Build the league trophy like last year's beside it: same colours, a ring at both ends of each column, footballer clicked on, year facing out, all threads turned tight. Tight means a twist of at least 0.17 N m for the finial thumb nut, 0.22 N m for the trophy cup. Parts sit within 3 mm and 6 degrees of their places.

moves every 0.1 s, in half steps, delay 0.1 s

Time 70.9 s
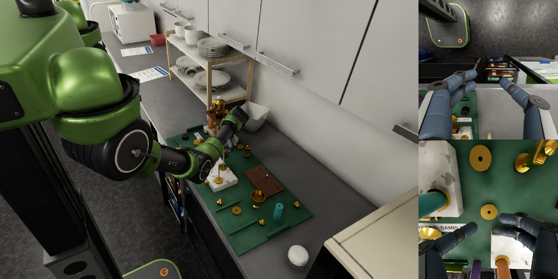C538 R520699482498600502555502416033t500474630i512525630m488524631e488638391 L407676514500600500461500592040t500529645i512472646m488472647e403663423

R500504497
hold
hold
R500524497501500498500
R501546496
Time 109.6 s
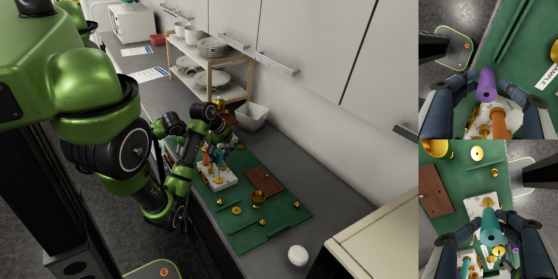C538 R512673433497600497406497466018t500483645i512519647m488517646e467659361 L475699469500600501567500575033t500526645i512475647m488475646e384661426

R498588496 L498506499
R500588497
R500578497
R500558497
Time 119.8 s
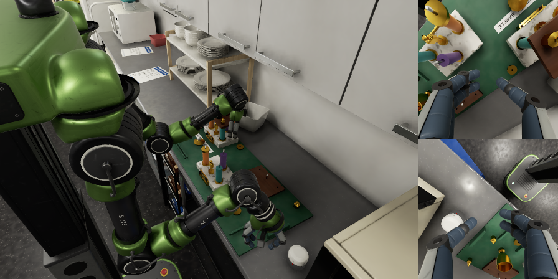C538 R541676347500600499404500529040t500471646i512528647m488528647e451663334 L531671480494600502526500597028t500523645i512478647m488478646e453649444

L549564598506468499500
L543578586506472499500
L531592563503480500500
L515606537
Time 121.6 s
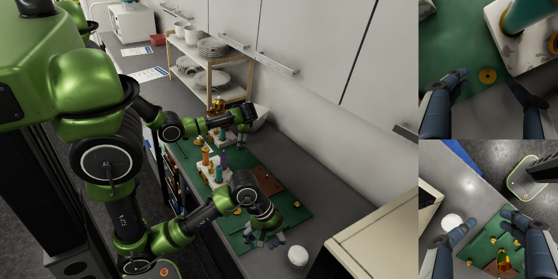C538 R541676346500600499404500529040t500471646i512528647m488528647e451663334 L540699497493600503507497600108t500563649i512438650m488437650e460643451

Lt500519495
Lt500509497
hold
Lt500496500i500504500m500504500
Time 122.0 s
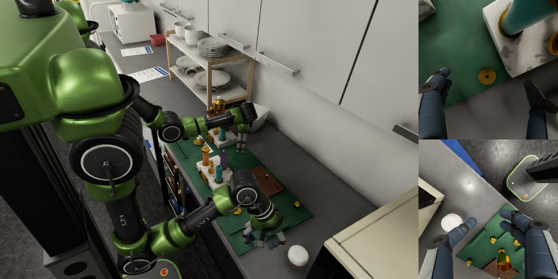C538 R541676347500600499404500529040t500471646i512528647m488528647e451663334 L540699497493600503507497600126t500575646i512427647m488427647e460643451

L498498499t500488500i500512500m500512500
Li500512500
Lt500490499i500511499m500511499
Lt500489500i500511500m500511500
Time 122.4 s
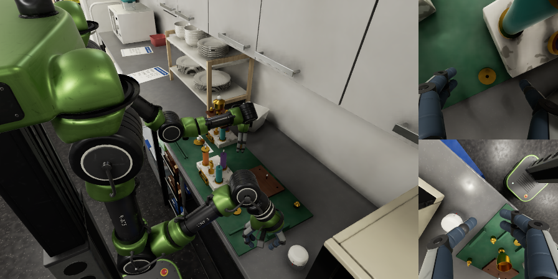C538 R541676347500600499404500529040t500471646i512528647m488528647e451663334 L540699497493600503507497600106t500563646i512440647m488439647e460643451

Lt500489500i500512500m500511500
Lt500488500i500512500m500512500
Lt500489499i500512497m500511498
Lt500489495i500512492m500512493
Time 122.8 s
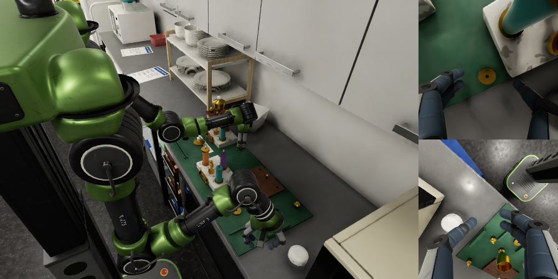C538 R541676347500600499404500529040t500471646i512528647m488528647e451663334 L540699497493600503507497600078t500549646i512454646m488453646e460643451

Lt500488489i500513486m500512487
Lt500487485i500512487m500512486
Lt500488488i500510491m500511490
Lt500489493i500508496m500510495
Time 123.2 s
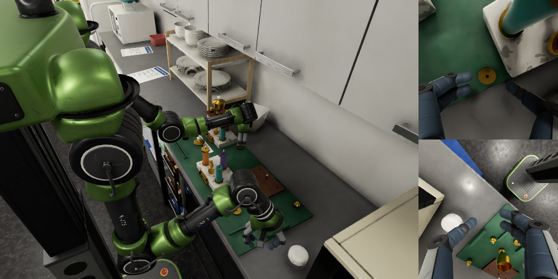C538 R541676347500600499404500529040t500471646i512528647m488528647e451663334 L540699497493600503507497600044t500532631i512471631m488470631e460643451

Lt500497498i500503499m500503499
Lt500495500i500503500m500504500
Lt500496498i500503499m500503499
Lt500497500i500502500m500502500
Lt500496498i500504499m500504499
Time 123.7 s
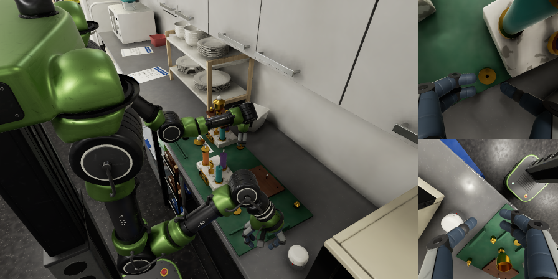C538 R541676347500600499404500529040t500471646i512528647m488528647e451663334 L540699497493600503507497600031t500524629i512476630m488477630e460643451

Lt500500501i500500501m500500501
hold
L498502499m500499500
L500524497i500499500
L501544496
L500550497
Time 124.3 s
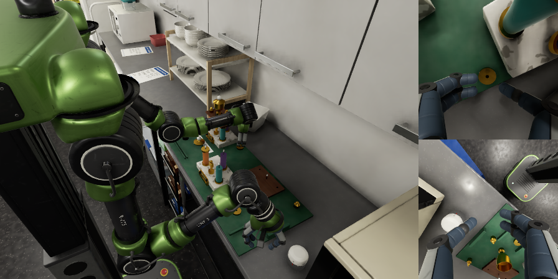C538 R541676347500600499404500529040t500471646i512528647m488528647e451663334 L540701497493600503507497600032t500525630i512475631m488476630e460643451

L498540499
L498522499
hold
hold
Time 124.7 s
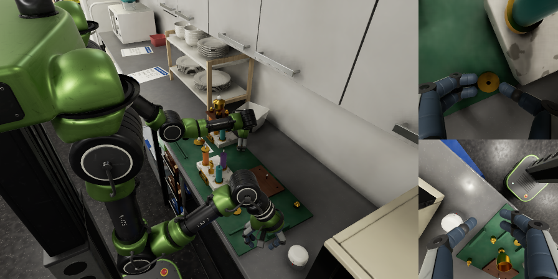C538 R541676347500600499404500529040t500471646i512528647m488528647e451663334 L541708497493600503507497600033t500525630i512475631m488476630e461642451

hold
Lt500496500i500504500m500504500
L497500500t500495500i500505500m500505500
Lt500495500i500505500
Lt500495500i500505500m500505500
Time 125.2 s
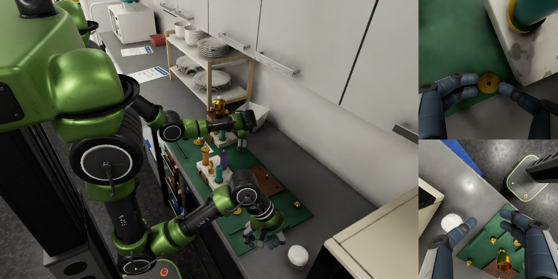C538 R541676347500600499404500529040t500471646i512528647m488528647e451663334 L541708497493600503507497600025t500521630i512479631m488479631e461642451

Lt500495500i500502500m500500501
Lt500498499i500501499m500501499
Lt500496497i500503498m500503498
Lt500495496i500505497m500505497
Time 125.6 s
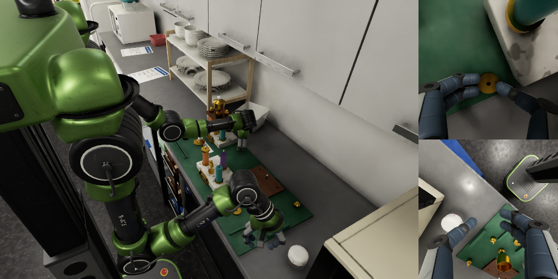C538 R541676347500600499404500529040t500471646i512528647m488528647e451663334 L541708497493600503507497600024t500520630i512479631m488479631e461642451

L497498500t500494497
L497488500
L497472500
L498446499
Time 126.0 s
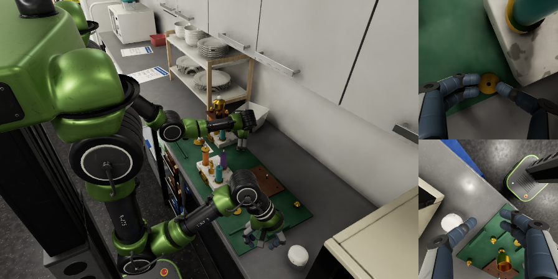C538 R541676347500600499404500529040t500471646i512528647m488528647e451663334 L541705497493600503507497600024t500521630i512480631m488479631e461642451

L498420499
L497396498
L493384495500502500500
L484388477500508500500
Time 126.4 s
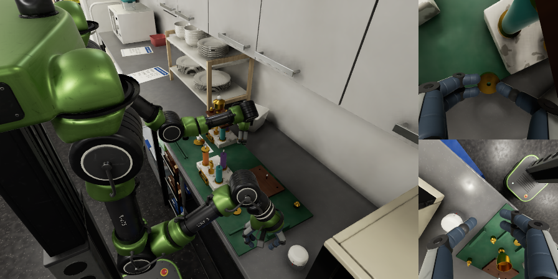C538 R541676347500600499404500529040t500471646i512528647m488528647e451663334 L540691497494600503508497600024t500521630i512480631m488479631e460643451

L473400454500518500500
L458422427500528500500
L448440407500536500500
L440454397499540502500
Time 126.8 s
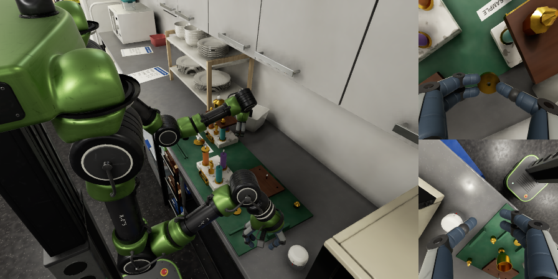C538 R541676347500600499404500529040t500471646i512528647m488528647e451663334 L535677487495600504521497598024t500521630i512480631m488479631e455648446

L436460392499544502500
L437466390499544502500
L437470390500544500500
L439474392499542502500
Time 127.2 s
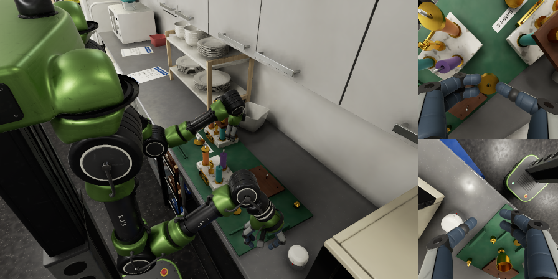C538 R541676346500600499404500529040t500471646i512528647m488528647e451663334 L525671469496600506545497589022t500520629i512482629m488479631e443655439

L442480398499540502500i500501500m500506498
L453490421499532502500i500502500
L466498444500524500500
L480502469
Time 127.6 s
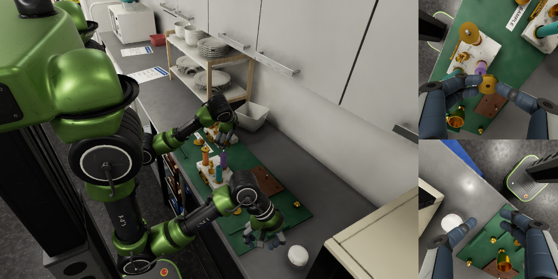C538 R541676346500600499404500529040t500471646i512528647m488528647e451663334 L517669454497600507562497579021t500519629i512484629m488478631e435658434

Lt500497498i500499500
Lt500498499i500498501m500506498
L497500500499500502500
Lm500505498
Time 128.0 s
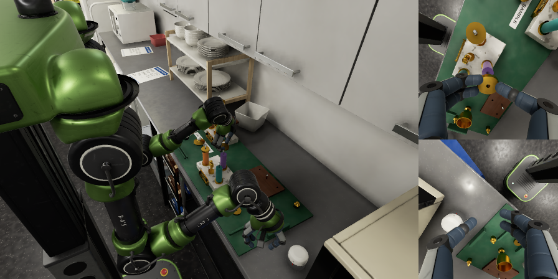C538 R541676347500600499404500529040t500471646i512528647m488528647e451663334 L516669453497600507564497577022t500520629i512483630m488479631e433659434

L497498500
hold
L497500500496500495500
L495504504489500488500
L491508506485500482500
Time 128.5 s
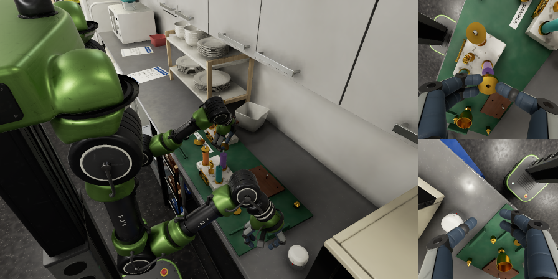C538 R541676346500600499404500529040t500471646i512528647m488528647e451663334 L516669453498600505564497577022t500520629i512483630m488479631e432659434

L490510508482500480500
L491508506485500482500
L492504504
hold
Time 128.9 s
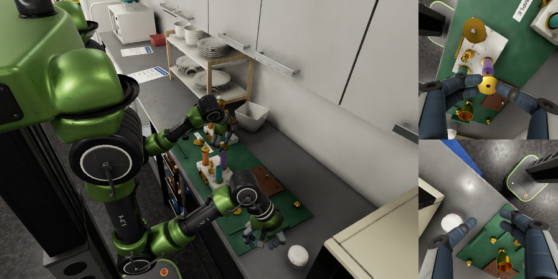C538 R541676347500600499404500529040t500471646i512528647m488528647e451663334 L515671453508600496563498577022t500520629i512483630m488479631e427661435

hold
hold
L498506499
L498512499
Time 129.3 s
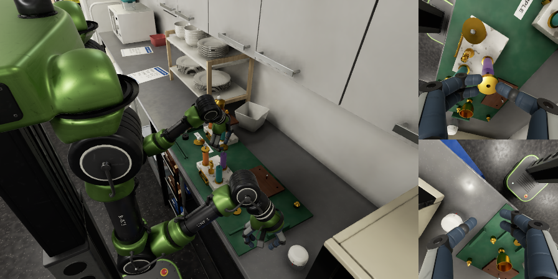C538 R541676347500600499404500529040t500471646i512528647m488528647e451663334 L516671453509600496563498577022t500520629i512483630m488479631e426661435

L498518499
L498520499
L497526500
L497530500
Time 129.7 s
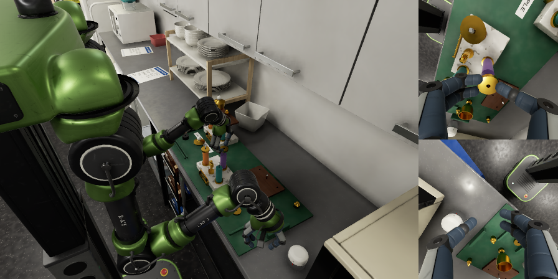C538 R541676347500600499404500529040t500471646i512528647m488528647e451663334 L516674453509600496563498577022t500520629i512483630m488479631e425661435

L497532500
L498526499
L497516500
hold
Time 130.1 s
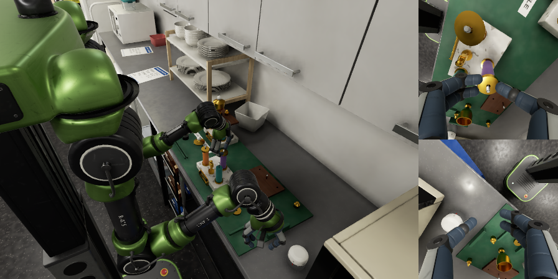C538 R541676347500600499404500529040t500471646i512528647m488528647e451663334 L516679453508600496563498577022t500520629i512483630m488479631e422662435

L497502500
hold
Lm500506497
Lt500497499i500501500
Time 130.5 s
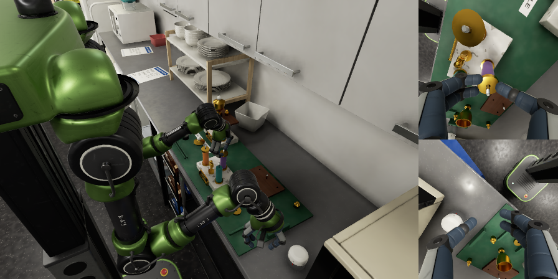C538 R541676347500600499404500529040t500471646i512528647m488528647e451663334 L516679453509600496563498577022t500520629i512483630m488479631e422662435

Lt500498500m500503499
Lt500499500i500499500m500500501
Lt500502500i500498500m500498500
Lt500503500i500496500m500497500
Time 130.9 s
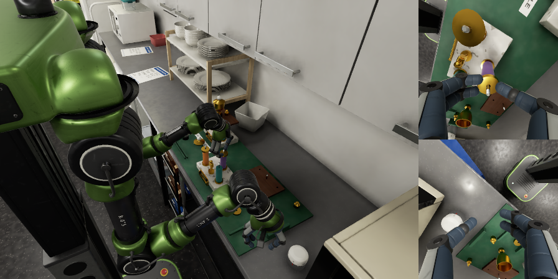C538 R541676347500600499404500529040t500471646i512528647m488528647e451663334 L516680453509600496563498577022t500520630i512483630m488478632e422662435

Lt500505500i500495501m500495500
Lt500504500i500495501m500497500
Li500496501m500499500
Li500497500
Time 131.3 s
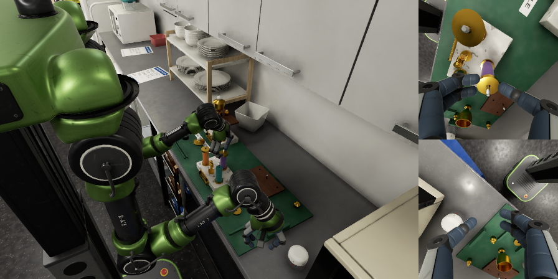C538 R541676347500600499404500529040t500471646i512528647m488528647e451663334 L516680453509600496563498577031t500525630i512478630m488475631e422662435

L498492499t500501500m500501499
L498482499
L498460496i500499500
L500436490502500501500
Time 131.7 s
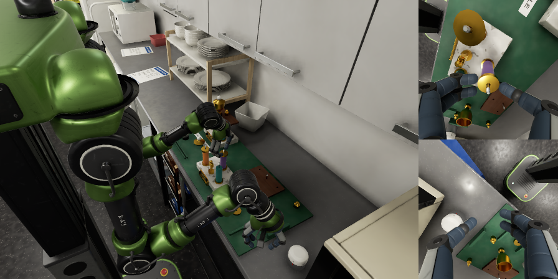C538 R541676347500600499404500529040t500471646i512528647m488528647e451663334 L516677453509600496563498577033t500526630i512476630m488476631e423662435

L505430465
L515446430503502502500
L520476402504502505500
L522506384504502505500
